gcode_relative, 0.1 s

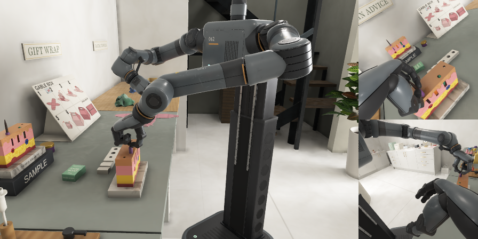R 342 -161 222, -67 25 -70, 36 93 0, 62, tips 16 7 124, 27 86 125, 6 86 125, -16 85 121. L 606 82 143, -9 -15 -98, -61 79 -6, 0, tips 17 -35 107, 24 -52 109, 6 -44 70, -13 -41 62. Base. Camera 924 773 471, -57 -77 -30, -80 59 1

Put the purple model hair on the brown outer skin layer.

T1 G91 G1 X0.0 Y0.0 Z0.0 A0.0 B0.0 C0.0 S62.2
T2 G91 G1 X0.3 Y0.4 Z-4.8 A0.0 B0.0 C0.0 S0.4
